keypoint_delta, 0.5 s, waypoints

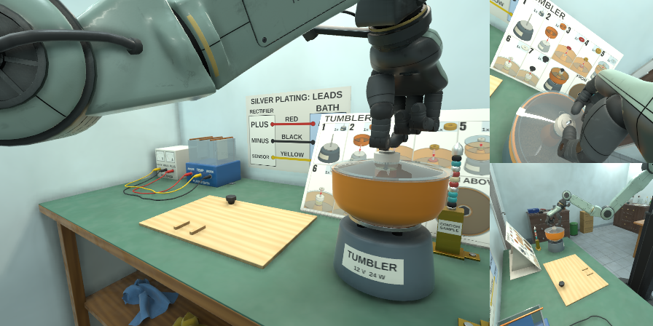R 223 62 402, -1 100 4, 75 -2 66, 12, tips 22 34 129, 23 78 131, 8 52 89, -13 48 79. Camera 272, -1 18 98, 100 4 0

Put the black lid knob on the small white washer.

R500458500496500497503500502t500500500i500500500m500500501r500500500
